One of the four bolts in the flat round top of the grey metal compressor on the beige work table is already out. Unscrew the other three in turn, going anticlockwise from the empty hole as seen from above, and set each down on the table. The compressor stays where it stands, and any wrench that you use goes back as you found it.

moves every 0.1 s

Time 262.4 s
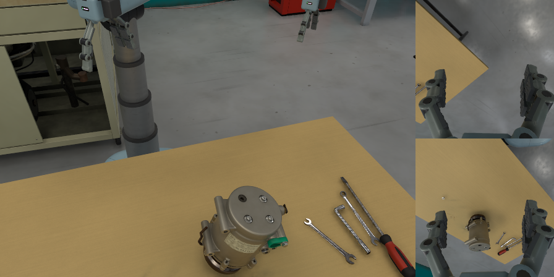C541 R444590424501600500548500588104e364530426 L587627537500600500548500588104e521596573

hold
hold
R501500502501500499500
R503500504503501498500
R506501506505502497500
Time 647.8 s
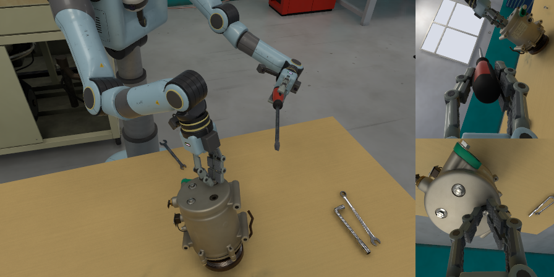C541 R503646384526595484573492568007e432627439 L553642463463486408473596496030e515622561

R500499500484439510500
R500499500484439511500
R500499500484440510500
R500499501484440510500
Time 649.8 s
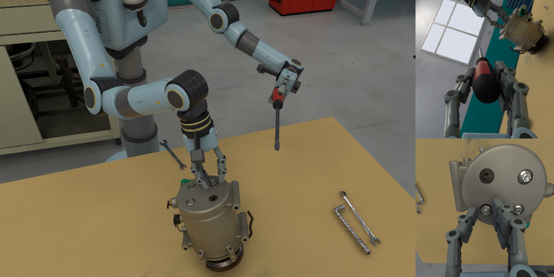C541 R503646384526595484404527505023e433627439 L553642463463486408473596496030e515622561

R500499500515561490500
R500499500515561490500
R499499500515560490500
R499499500516560490500
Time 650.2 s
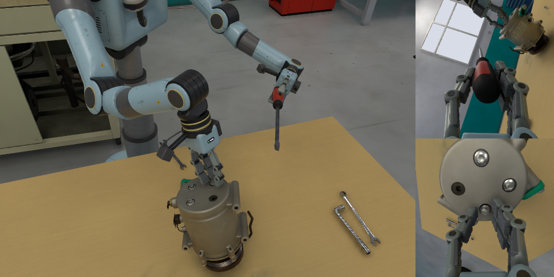C541 R503646384525595483445528579023e433627439 L553642463463486408473596496030e515622561

R499500500516561490500
R499499500516561490500
R499499501515561490500
R499499501515560490500
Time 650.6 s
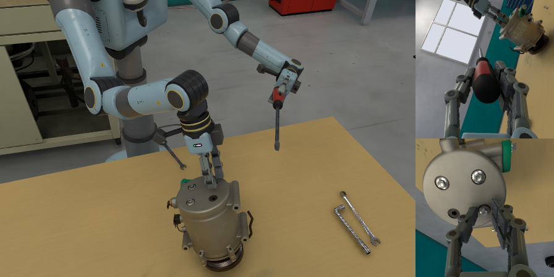C541 R503646384525595484515513598023e433627439 L553642463463486408473596496030e515622561

R499500501516560490500
R499500501516561489500
R499499501516561490500
R499499501515561490500
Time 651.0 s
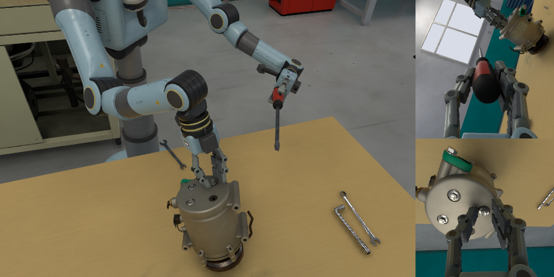C541 R503646384525595484588484545023e432627439 L553642463463486408473596496030e515622561

R499499501515560490500
R500500501516560490500
R500499501516561490500
R500499501516561490500
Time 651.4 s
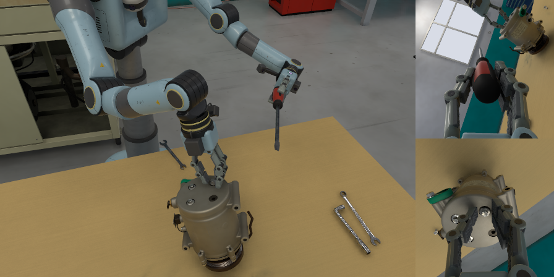C541 R503646384525595484588471462023e433627439 L553642463463486408473596496030e515622561

R500499501515561490500
R499500501515561489500
R500499501515561489500
R500499500512548492500
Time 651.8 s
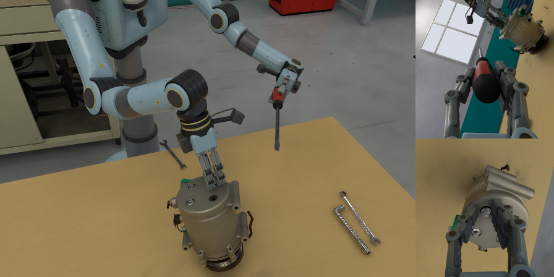C541 R503646384525595483524477406023e432627439 L553642463463486408473596496030e515622561

R500499500507526496500
hold
hold
hold
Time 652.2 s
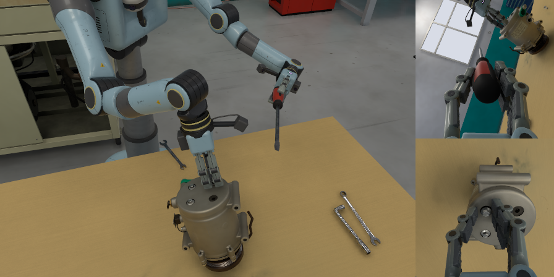C541 R503646384525595484501483401023e433627439 L553642463463486408473596496030e515622561

R500499501500500500483
hold
hold
hold
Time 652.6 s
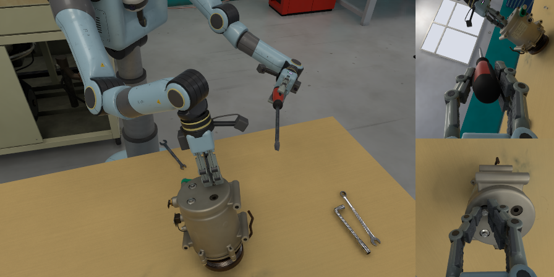C541 R503646384525595484501483401010e433627439 L553642463463486408473596496030e515622561

hold
hold
R500499500499496500500
R499499499494476503500
R499499499488455507500
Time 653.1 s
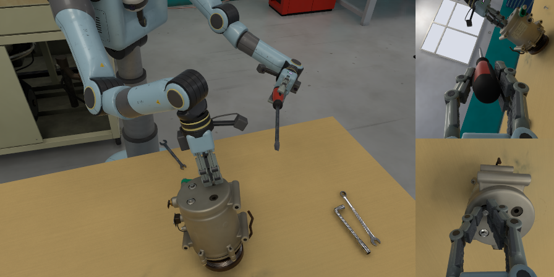C541 R503646384525595484512480403007e432627439 L553642463463486408473596496030e515622561

R499499499485442509500
R499499500484440510500
R499499499484439510500
R500499499484439510500
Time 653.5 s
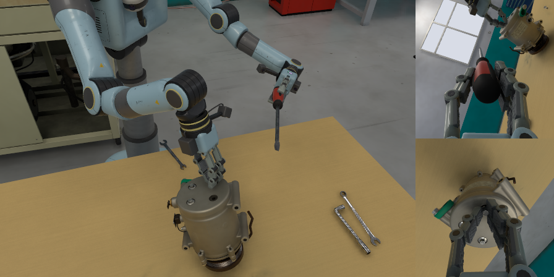C541 R502646384525595484580470448007e432627439 L553642463463486408473596496030e515622561

R500499500484439510500
R500499500484440510500
R500499500484440510500
R500499500484439510500
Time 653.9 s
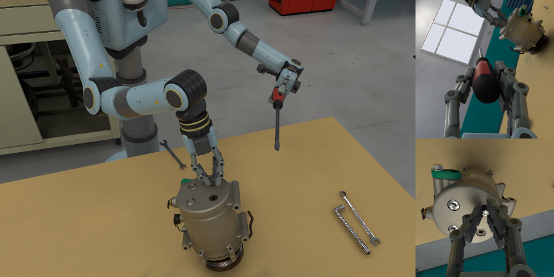C541 R502646384525595483593480531007e432627439 L553642463463486408473596496030e515622561

R500499500484439510500
R500499500484439510500
R500499500484440511500
R500499500484440511500
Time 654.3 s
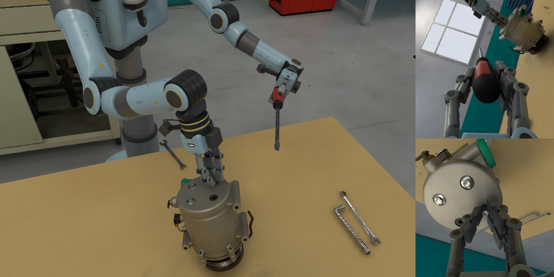C541 R503646384526595483540505592007e432627439 L553642463463486408473596496030e515622561

R500499500484439510500
R500499500485439510500
R500499500484439510500
R500499501484440510500
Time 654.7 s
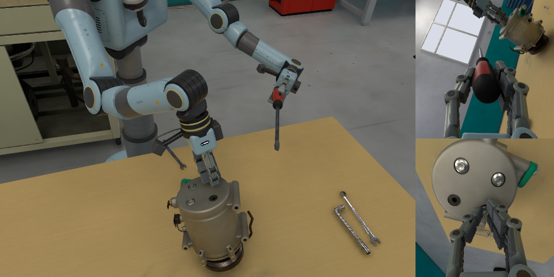C541 R503646383525595484458526587007e433626439 L553642463463486408473596496030e515622561

R500499501484439510500
R500499501484439510500
R500499501484439510500
R500500501484440510500
